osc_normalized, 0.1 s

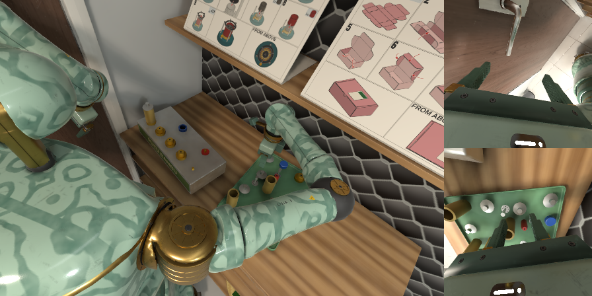R 521 -342 113, -1 0 -100, 98 -19 -1, 47. L 310 251 283, 2 67 -74, -25 -72 -65, 110. Base. Camera -32 -308 772, 63 15 -76, 32 -94 8

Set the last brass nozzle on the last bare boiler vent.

[0.035, -0.126, 0.009, 0.009, 0.001, 0.258, 0.14, 0.000, 0.000, 0.000, 0.000, 0.000, 0.000, -1.00, 0.000, 0.000, 0.000]
